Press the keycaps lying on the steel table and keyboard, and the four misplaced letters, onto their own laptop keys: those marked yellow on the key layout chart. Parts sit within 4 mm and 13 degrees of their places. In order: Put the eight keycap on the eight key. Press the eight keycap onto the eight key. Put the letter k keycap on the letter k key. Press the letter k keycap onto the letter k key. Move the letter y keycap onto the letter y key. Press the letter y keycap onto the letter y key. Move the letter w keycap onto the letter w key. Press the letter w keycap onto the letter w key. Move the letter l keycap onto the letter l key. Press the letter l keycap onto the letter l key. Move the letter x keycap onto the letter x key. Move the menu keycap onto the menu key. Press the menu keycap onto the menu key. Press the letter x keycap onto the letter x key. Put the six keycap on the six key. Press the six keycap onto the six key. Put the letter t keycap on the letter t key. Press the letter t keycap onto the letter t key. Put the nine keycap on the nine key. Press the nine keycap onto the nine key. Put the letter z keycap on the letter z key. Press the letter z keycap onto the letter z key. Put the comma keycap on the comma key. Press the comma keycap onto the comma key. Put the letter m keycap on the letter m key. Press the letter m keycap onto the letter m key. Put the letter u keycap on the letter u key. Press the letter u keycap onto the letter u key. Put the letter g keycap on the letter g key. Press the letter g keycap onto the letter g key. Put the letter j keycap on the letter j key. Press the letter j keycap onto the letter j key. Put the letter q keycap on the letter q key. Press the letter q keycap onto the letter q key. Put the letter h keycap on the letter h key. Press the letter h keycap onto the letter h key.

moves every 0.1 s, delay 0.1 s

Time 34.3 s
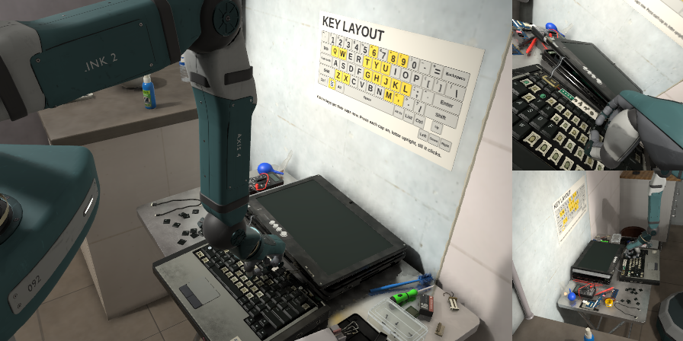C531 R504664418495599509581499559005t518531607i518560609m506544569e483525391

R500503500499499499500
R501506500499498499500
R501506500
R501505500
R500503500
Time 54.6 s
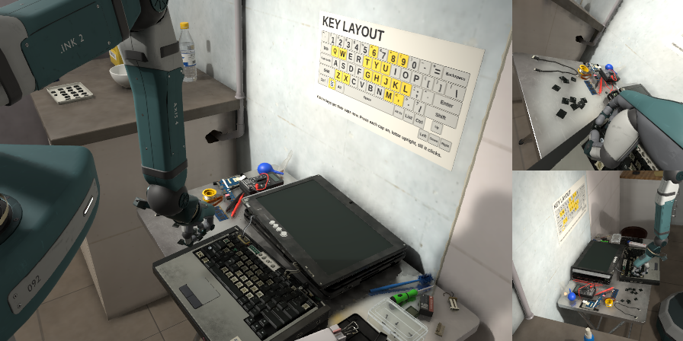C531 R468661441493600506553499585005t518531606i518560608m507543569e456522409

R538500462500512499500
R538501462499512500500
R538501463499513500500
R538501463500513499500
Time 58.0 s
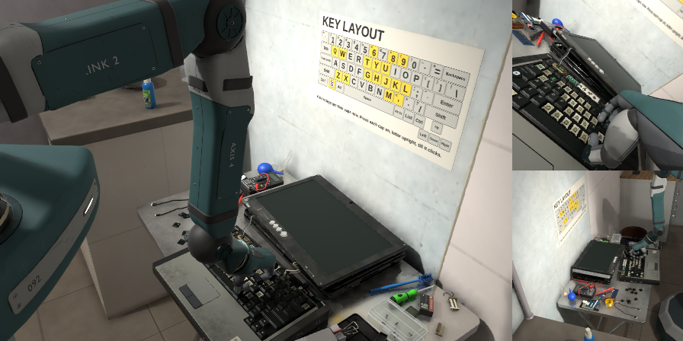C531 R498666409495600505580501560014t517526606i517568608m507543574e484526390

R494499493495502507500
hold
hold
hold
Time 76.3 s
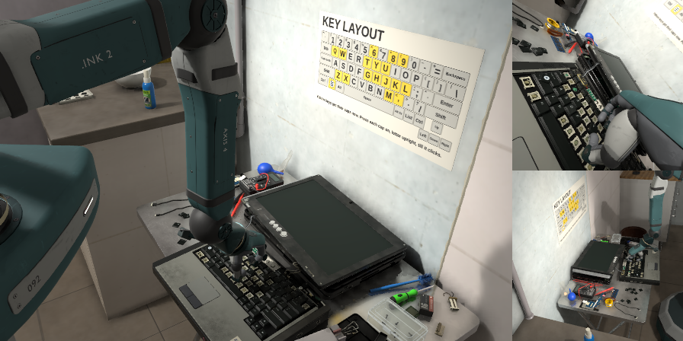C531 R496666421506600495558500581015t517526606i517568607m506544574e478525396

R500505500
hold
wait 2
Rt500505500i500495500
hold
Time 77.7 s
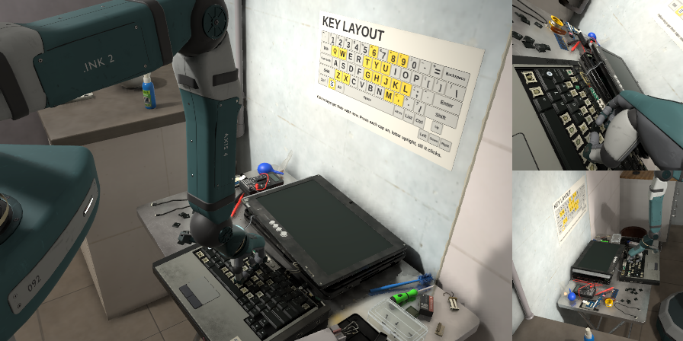C531 R497668421507600495557500582008t517528606i518559608m506544574e478527396

Rt500503499m500500497
Ri500497499m500500497
Rm500500497
Rt500501500m500500497
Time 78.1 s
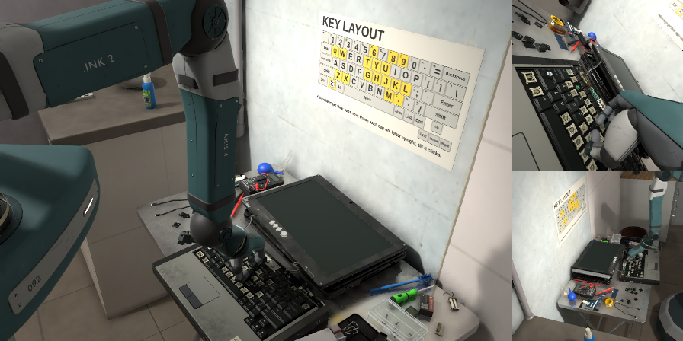C531 R496668421507600495557500582005t517532605i518559607m506544571e478527396

Rm500500497
Rm500500497
hold
hold
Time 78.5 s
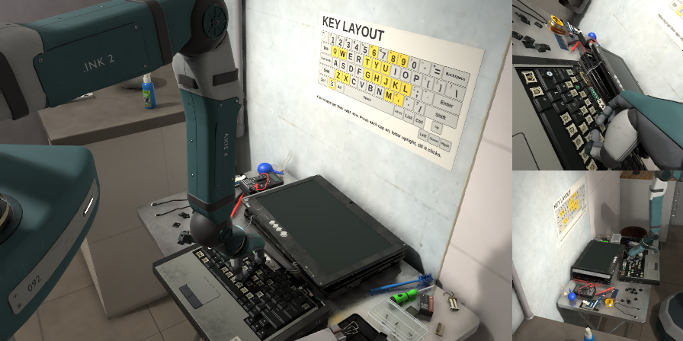C531 R496668421507600495557500582005t517532606i518559608m506544567e478527396

R500500499501503502500
R500500499504508504500
R500500499506512506500t500502500i500496499
R501500499506513507500
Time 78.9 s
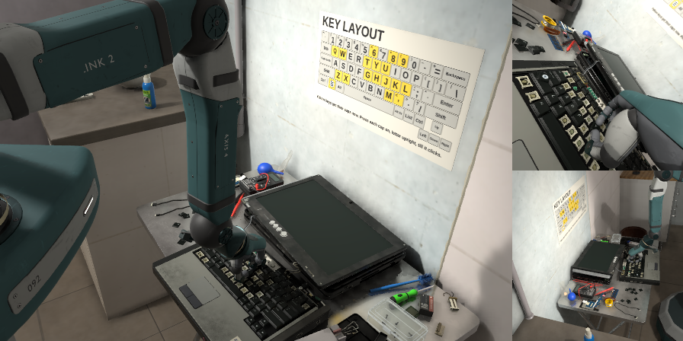C531 R496668421503600498564500577004t518532606i518559608m506544566e478527396

R501500499506513507500
R500500499507513506500i501497498
R500500499508513506500
R501500499508513506500
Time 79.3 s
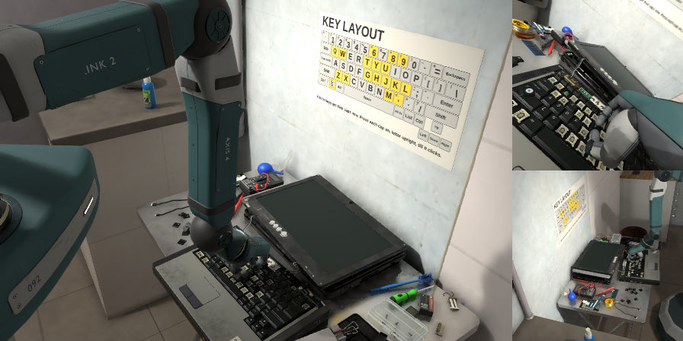C531 R496668421493599509578500562004t518532607i518558608m506544566e479528395

R501500499508513506500
R500500499509513505500
R500500499507510504500
hold
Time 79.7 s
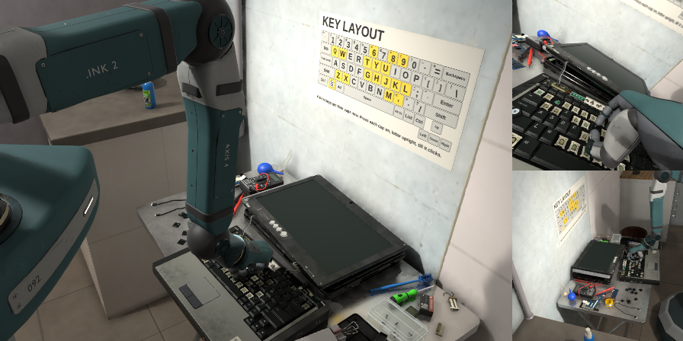C531 R496668421488597523589500546004t518533607i519559608m506544566e480530395

hold
Ri500497499
Rt500501500i500499500
Rt500499500i500501500
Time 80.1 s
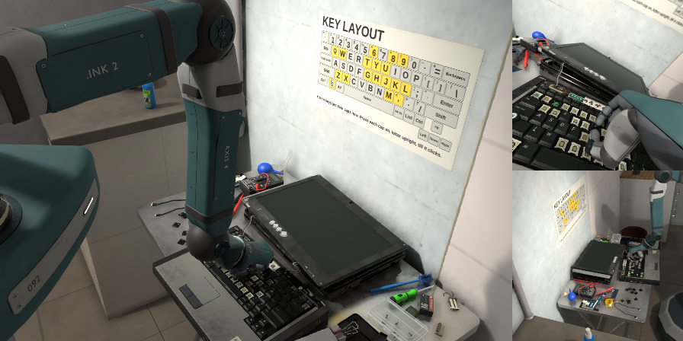C531 R496668421488596525590500544004t518533607i518559608m506544566e480530395

Rt500496501i500503500
Rt500494500i500506500
Rt499492500i499508500m500500504
Rt500496500m500500506
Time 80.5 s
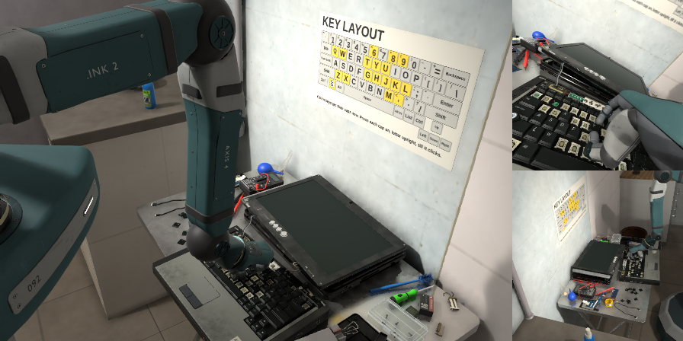C531 R496668421488596524590500544010t518528607i518563608m506544566e480530395

Rt500499500m500500506
Rm500500504
hold
Rm500500502
Rm500500501
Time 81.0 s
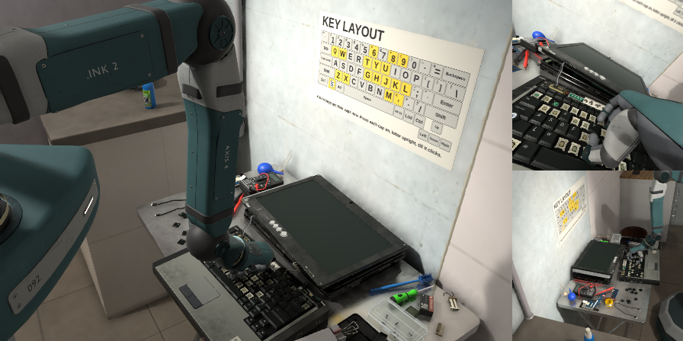C531 R496668421488596524590500544015t518526607i518567608m506544574e480530395

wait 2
R499499501497495498500
R498498502495491497500
R499499502496494498500
R500501500
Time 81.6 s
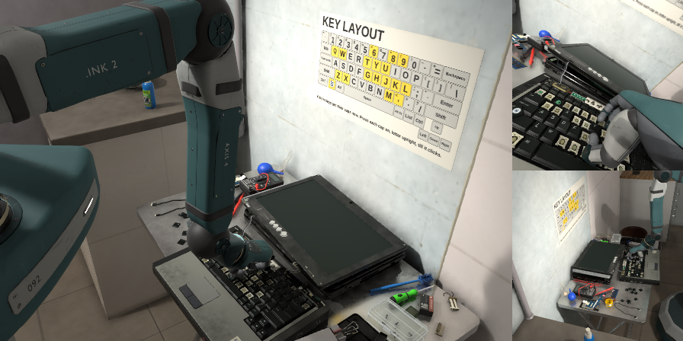C531 R496668421489597520587500550015t518526607i518567608m506544574e480529395

R500502500
hold
hold
hold
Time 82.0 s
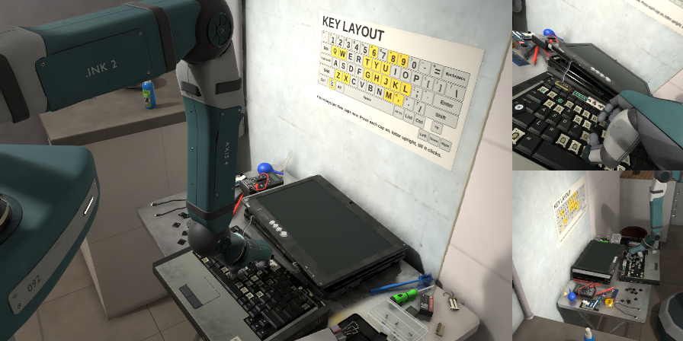C531 R496668422489598518586500552015t518526607i518567608m506544574e480529395

Rt500505500i500495500
hold
Ri500495500
Ri501495500
Rt500502500i501495500
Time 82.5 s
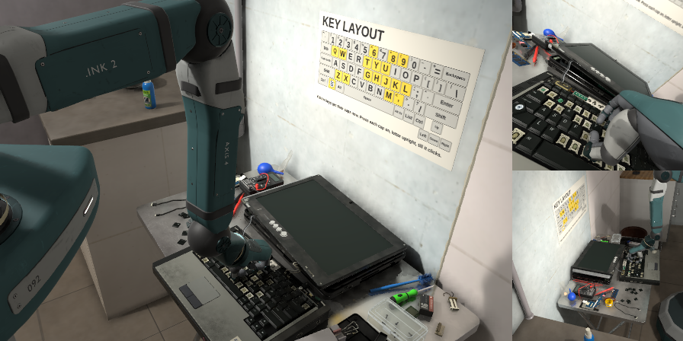C531 R496668422489598518586500551008t518530607i518563608m506544574e480529395

Ri501495500
Rt500503500i500495500
Rt500500499i500498499
Rm500500498
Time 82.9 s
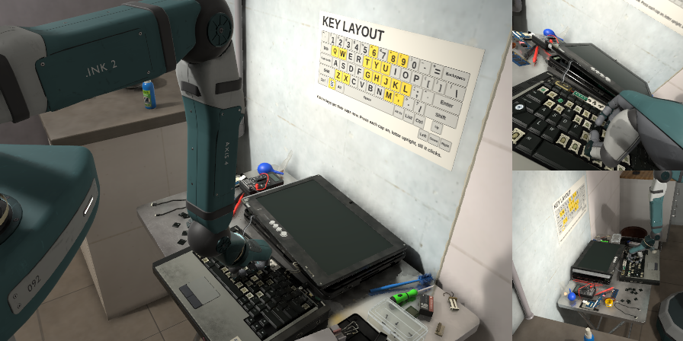C531 R496668422489598518586500551005t517531608i518558609m506544574e480529395

Rm500500497
Rt500503498i500498499m500500497
Rm500500497
hold
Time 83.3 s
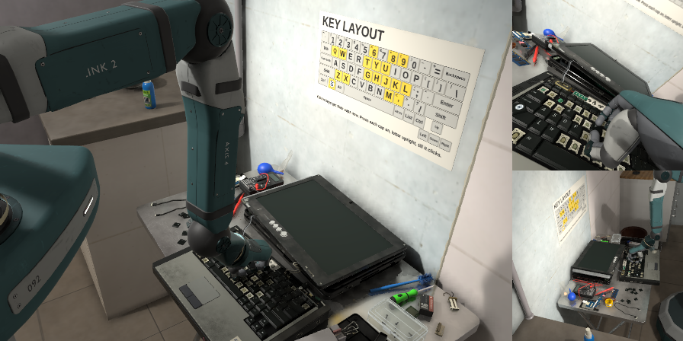C531 R496668422489598518586500551005t518531607i518558608m506544571e480529395

hold
hold
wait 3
R500498500
R500495500
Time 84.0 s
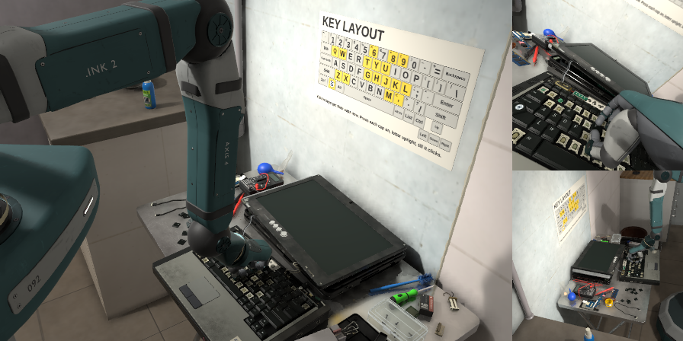C531 R496668422489598518586500551004t518532607i518559608m506544570e480529395

R500488500
R500480500
R499481499
hold
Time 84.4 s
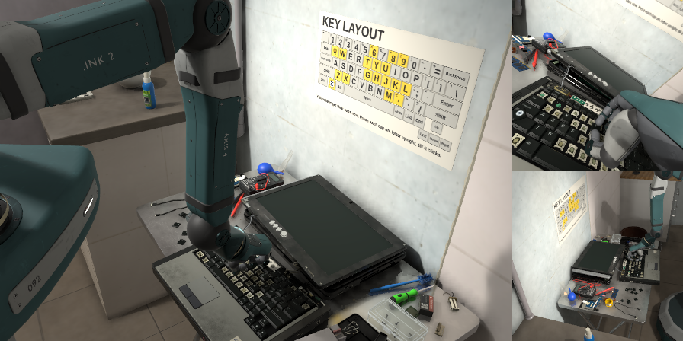C531 R496663422489598518586500551004t518532607i518559608m506544570e479524395

hold
hold
hold
R501507500497495497500
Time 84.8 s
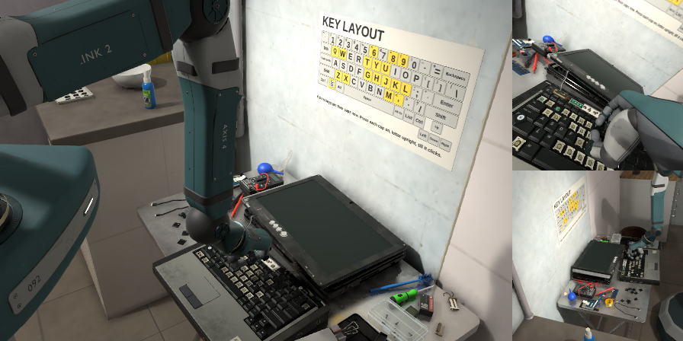C531 R495661421489598518586500551004t518532607i518559608m506544570e479522394

R503514500495491495500
R502511500497494496500
hold
R500500500
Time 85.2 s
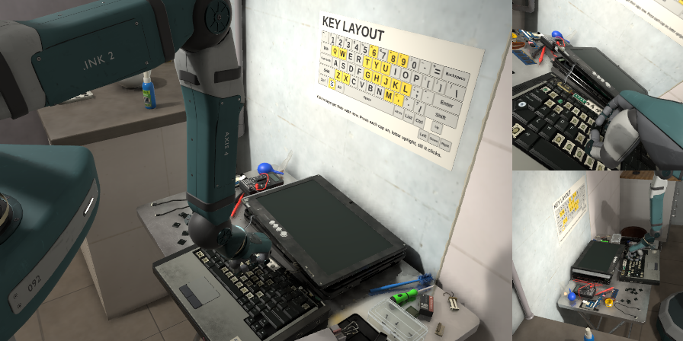C531 R496665421492599513581499558004t518532607i518559608m506544570e479525395

R500500500500500500500
hold
hold
hold
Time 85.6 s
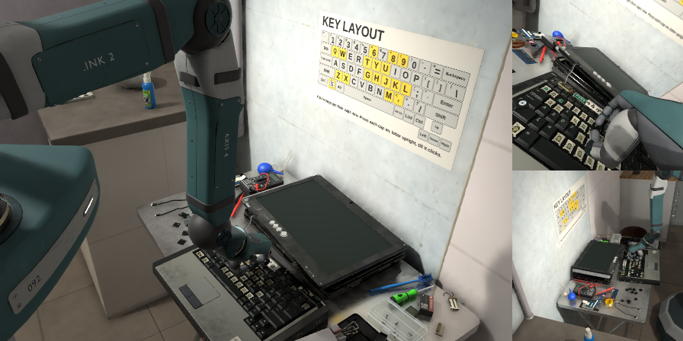C531 R496665421493599513581498559004t518532607i518559608m506544570e479526395

R500503500
R500507500
R500507500
R500505500
R500503500
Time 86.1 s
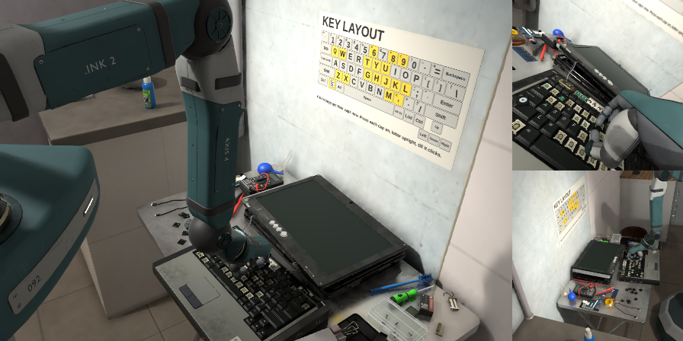C531 R496667421492599513581498559004t518532607i518559608m506544570e479528395

Rt500501499i501496498
hold
hold
Rt500501499i500498499
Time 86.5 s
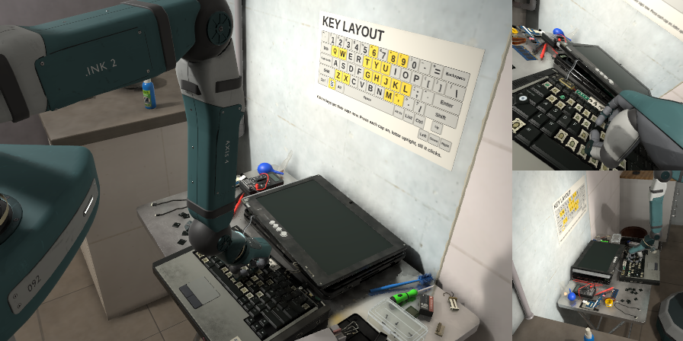C531 R496668421493599513581498559004t518532607i518559608m506544570e480529395

Rt500501500i499500500
Rt500498500i499503500
Rt500495501i500505500
Rt499492500i499510500m500500501
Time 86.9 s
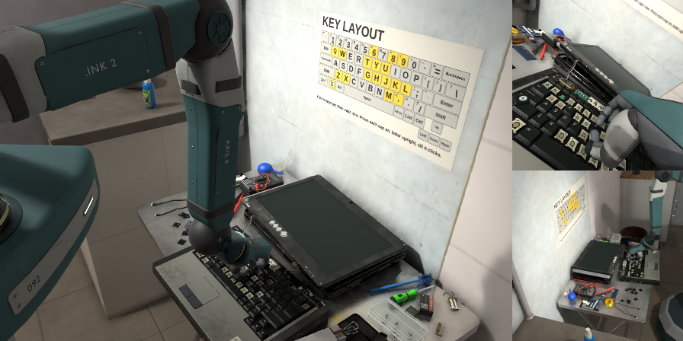C531 R496668421492599513581498559005t518532607i518559608m506544570e480529395

Rt499496500i499508500m500500502
Ri499504500m500500504
Rt500500499
Rt500500499
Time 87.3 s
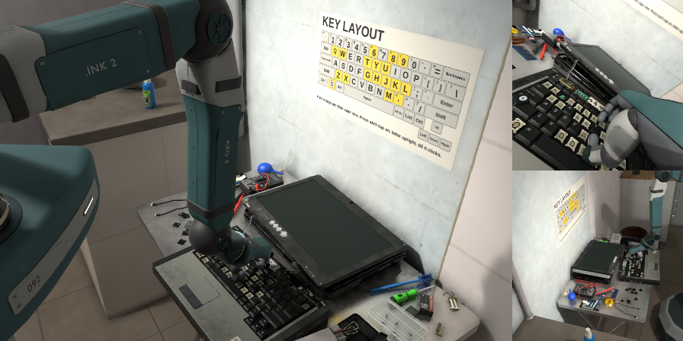C531 R496668421492599513581498559015t517526607i517568608m506544572e480529395

Rm500500501
R500498500
R499494499500500501500
R496492497498501503500
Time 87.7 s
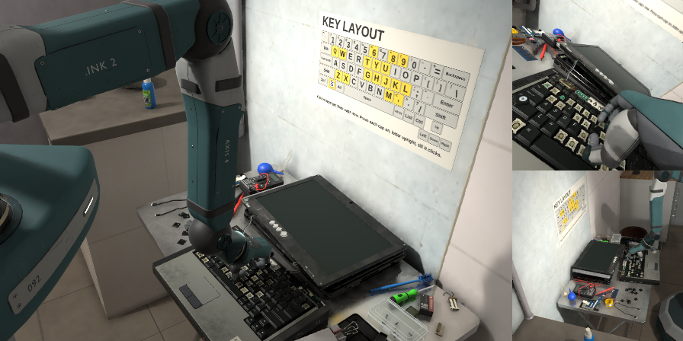C531 R496667421492599513581499559015t517526606i517568608m506544574e480528395

R493494494496502506500
R493497494495502506500
R496499497
hold
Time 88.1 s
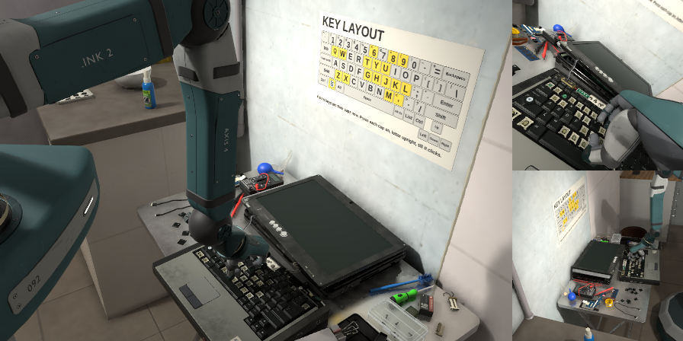C531 R493665419486599508582507557015t517526606i517568608m506544574e479524395

hold
R500499500500500500500
hold
R500500500
hold
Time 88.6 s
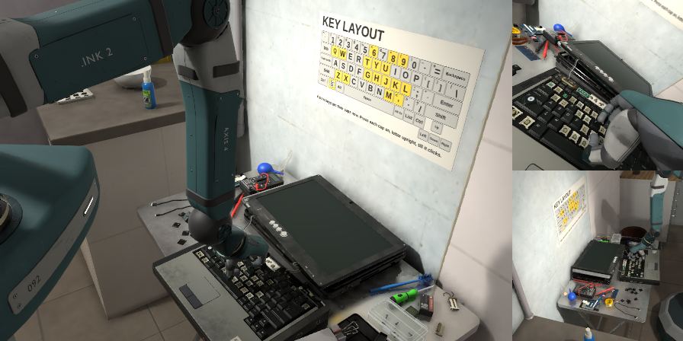C531 R493665419485599508582508557015t517526606i517568608m506544574e479523395

hold
R498503499
R496506498
R497506499
hold
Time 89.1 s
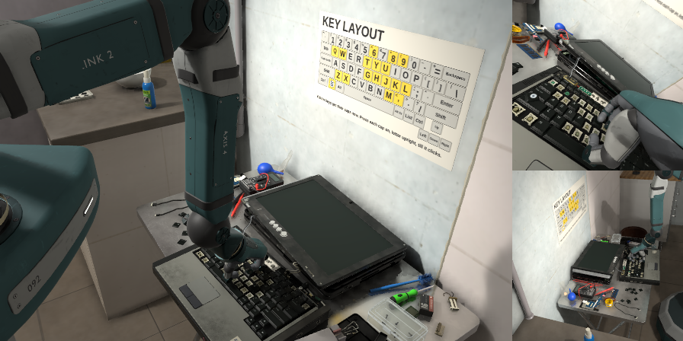C531 R492667419485599508582508557015t517526606i517568608m506544574e479525395

R499502500
hold
hold
R500501500
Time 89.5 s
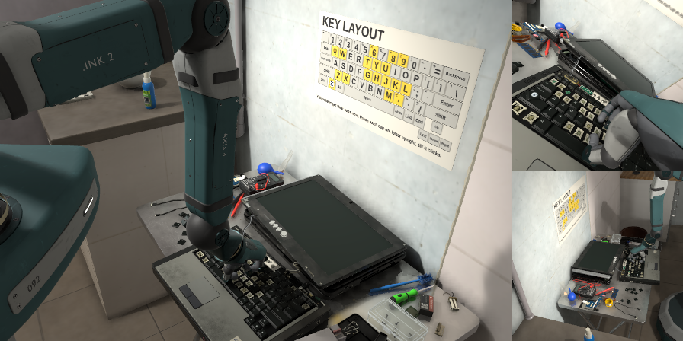C531 R492667419485599508582507557015t517526606i517568608m506544574e479526395

hold
R500502500
hold
hold
Ri500501500
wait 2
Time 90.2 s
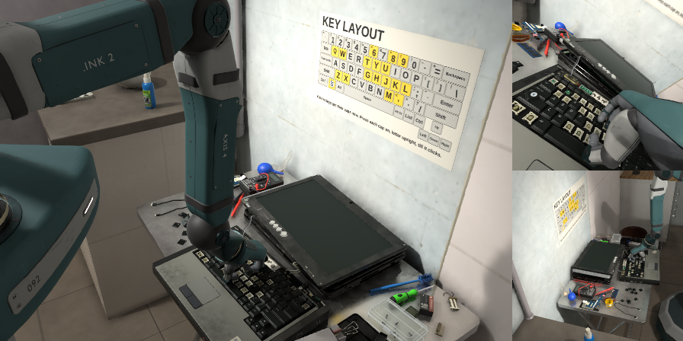C531 R492668419485599508582507557015t517526606i517567607m506544574e479526395

R499499500i500501501
R499496500
R502494501
R505494502
R504496501
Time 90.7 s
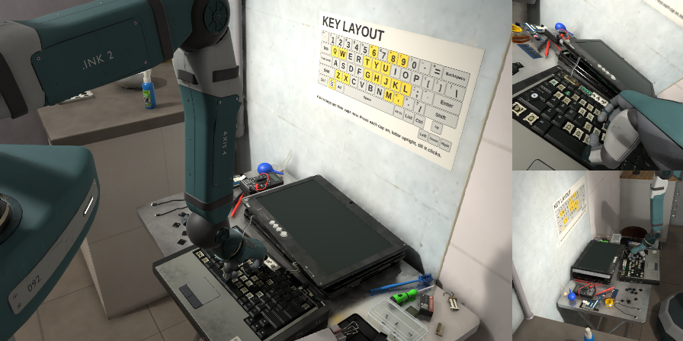C531 R492666419485599508582508557015t517526606i517568608m506544574e479525395

Ri500499500
hold
hold
hold
R498480501500502503500t499489502i498512501
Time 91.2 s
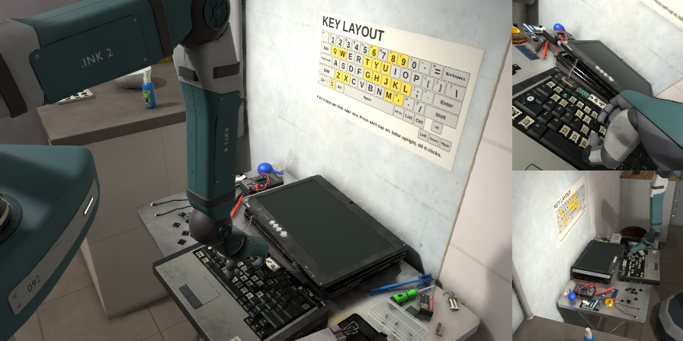C531 R493665419485599508582508557015t517526606i517568608m506544574e479524395

R495461502499505506500t498485510i498518513
R491459502497508510500t498483514i499515513
R487467504495511514500i500507509
R483480506493514517500i500504503
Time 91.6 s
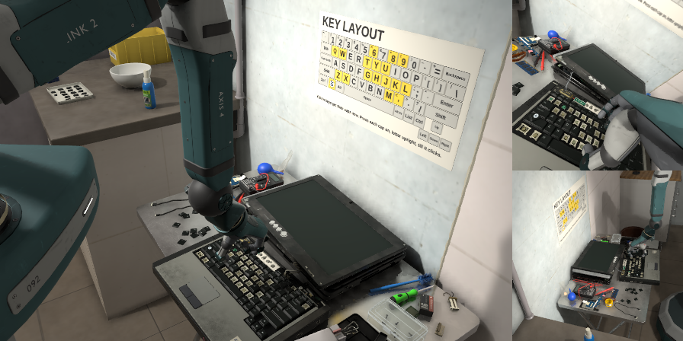C531 R490651420475597508586518548039t515510618i515585620m506544574e475510393

R481492507491517519500t499499501
R480501508490518518500t499500500
R480508508488519516500t501499500
R480518507487519515500
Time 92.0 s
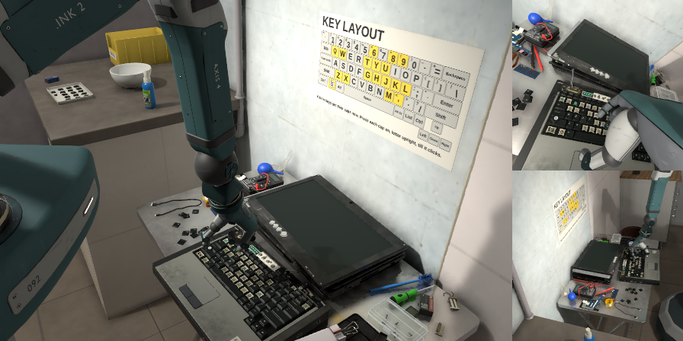C531 R481648423452587505586546521043t514507620i515588622m506544574e470503393

R481525506487517512500
R488517504491510507500
hold
R500500500
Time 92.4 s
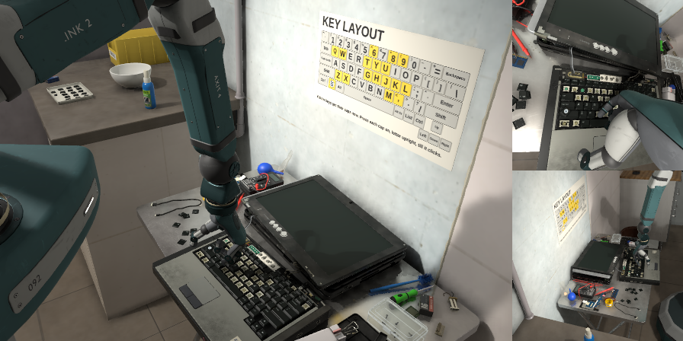C531 R474656425440580503580560496045t516506621i515588622m506544574e468512399

R500500499500500500500
hold
hold
hold
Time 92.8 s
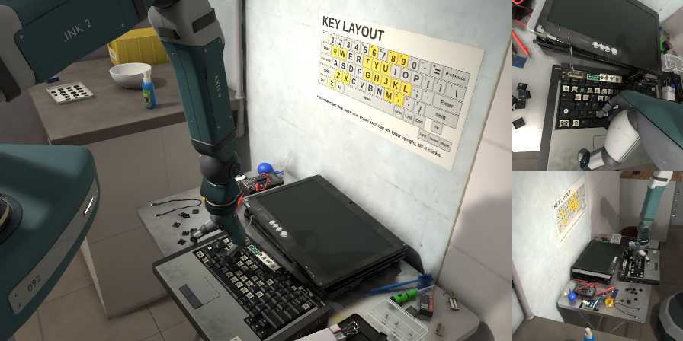C531 R474656425440580503580560496044t516506621i515588622m506544574e468512400

R500504500
R499508501
R499507501
R499505500
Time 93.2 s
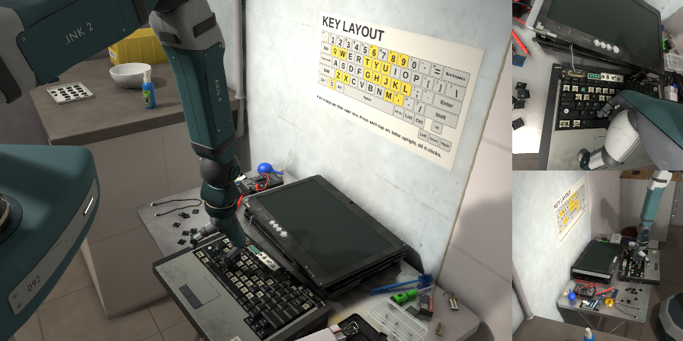C531 R474658425440580503580560496044t516506621i515588622m506544574e468514400

hold
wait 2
R500500501
R499500501
hold
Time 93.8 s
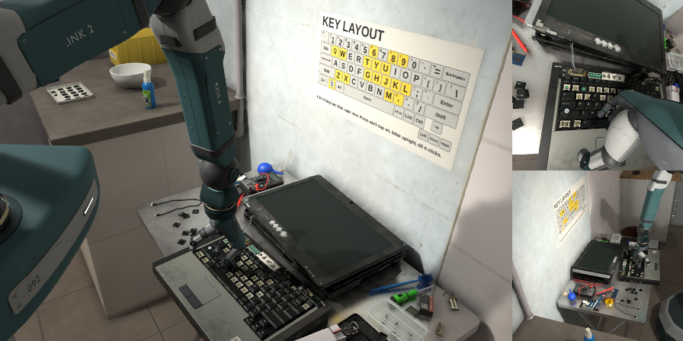C531 R474659425440580503580560496044t516506621i515588622m506544574e468515401

hold
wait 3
R499501501
hold
R499500501
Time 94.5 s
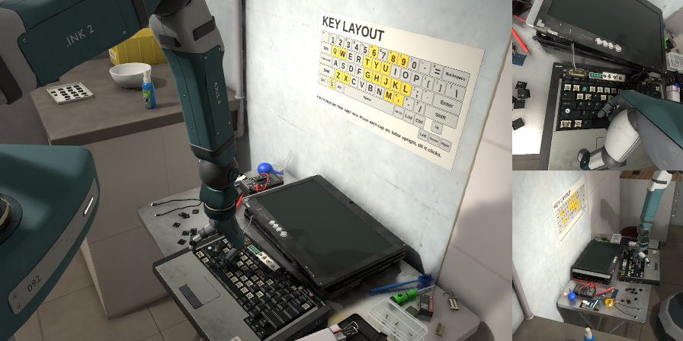C531 R473659426440580503580560496044t516506621i515588622m506544574e467515401

hold
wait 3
R500499500i500500501
R500498500
R500498500
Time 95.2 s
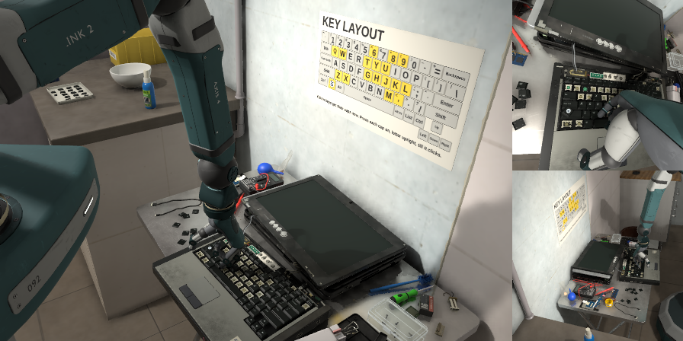C531 R473658426440580503580560496045t516506621i515588622m506544574e467515401

R500498500
hold
Ri501498499
Rt499499500
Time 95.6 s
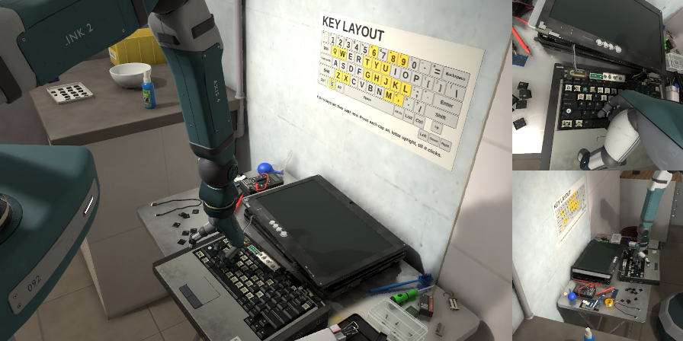C531 R473658426440580503580560496045t516506621i515588623m506544574e467514401

R500501500i500500499
Rt499500501
R500501499
Rt499500500
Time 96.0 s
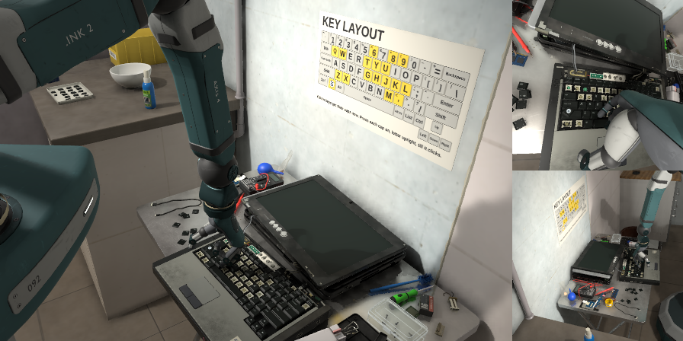C531 R473658426440580503580560496045t515506621i515588622m506544574e467514401

R501500498t499500500
R502498498
R501497498t501500500
R501495498t501500500
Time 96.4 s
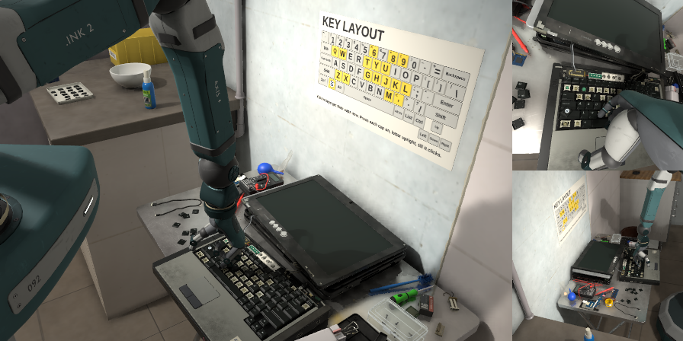C531 R474658425440580503580560496045t514506621i515588622m506544574e468514400

R501493499
R500494499
hold
hold
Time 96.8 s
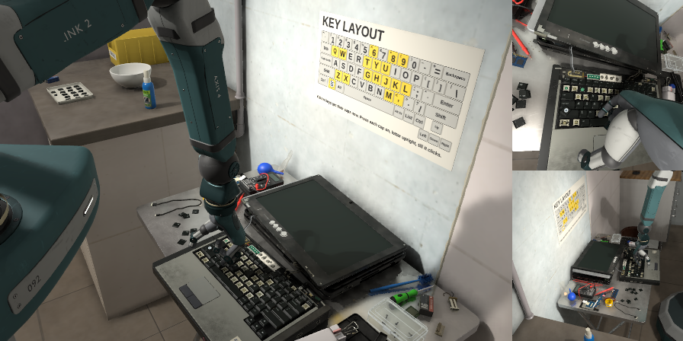C531 R474656425440580503580560496045t515506621i515588622m506544574e467512400

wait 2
R503502499508493494500t501505494i501489487
R506504499515485488500t501512485i501488486
R507504498517483485500t501511486i501490488
R507504498516483483500t501509491i501492496
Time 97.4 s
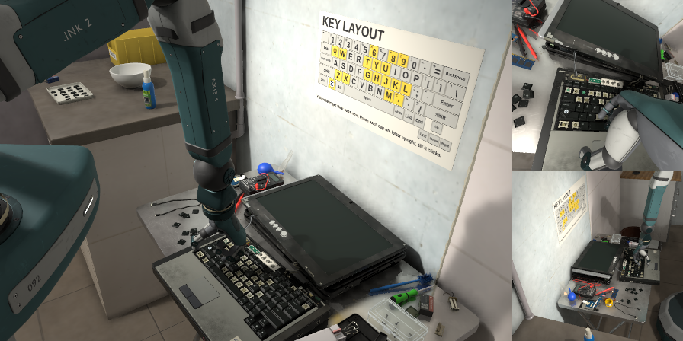C531 R475657425447584506584553511034t516512616i516578612m506544574e468511399

R507505498515483481500t501508497
R507505498514484480500t501505499i501495500
R506505498513485479500i500496500
R505504499512487480500
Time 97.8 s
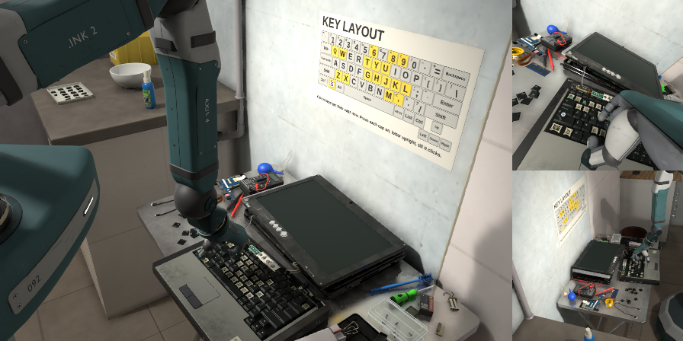C531 R479659424469594515588523543019t517523607i517570608m506544574e471516399

R503502499507492487500
hold
Ri500498499m500500499
Rt500503500i500500499m500500501
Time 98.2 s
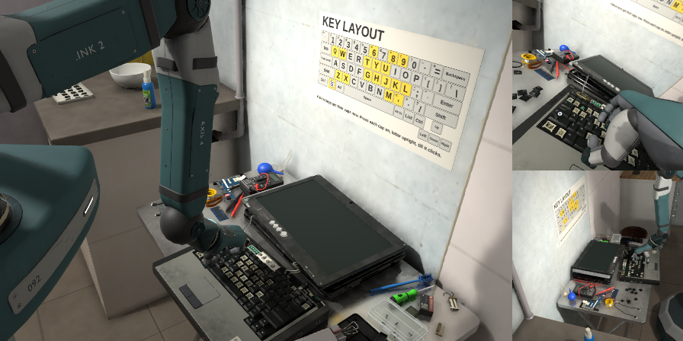C531 R482660424485596522583501555017t517523606i517568608m506544574e472522400

Rt500501500i500498500m500500499
Rt500502500i500501500m500500501
Ri500499500m500500499
Ri500501500m500500501
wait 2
R497507505499497499500
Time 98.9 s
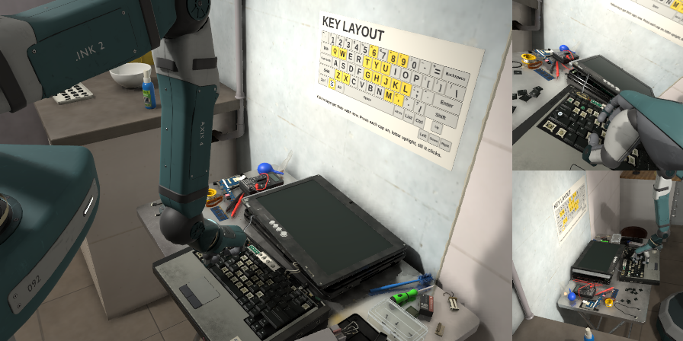C531 R481660424485596522584501555014t517526606i517567607m506543574e472522400

R494514509498494498500
R495515509498494498500
R496513506499496499500
R497510504
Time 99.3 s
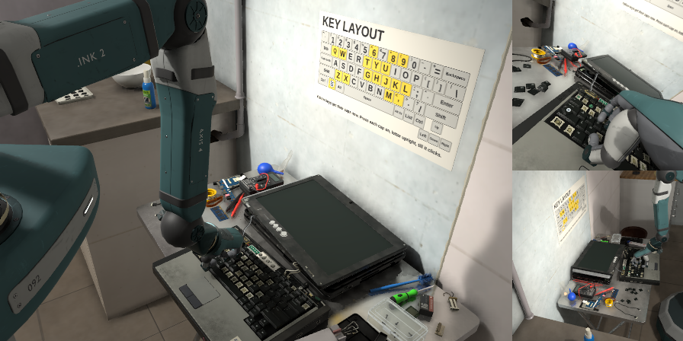C531 R480665427486597519579500561015t517526606i517567607m506543574e471526402

R499508501
R500504500
hold
hold
